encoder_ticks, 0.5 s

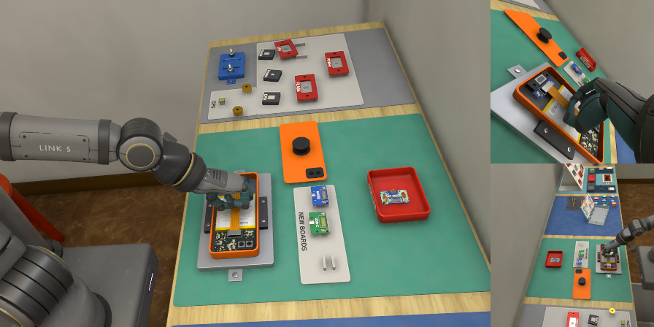R joints 23 -29 45 133 10 32 18, 380 146 24, 4 1 -100, 100 1 4, 0, tips 15 34 90, 17 42 90, 6 36 57. Torso joints 376. Camera 493 -332 611, -12 70 -70, 99 3 -14
2312,1719,2562,3560,2162,2408,2250,0,15,34,90,17,42,90,6,36,57,376

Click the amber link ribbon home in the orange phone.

2298,1706,2532,3526,2164,2461,2235,0,16,43,85,17,33,86,6,37,53,376
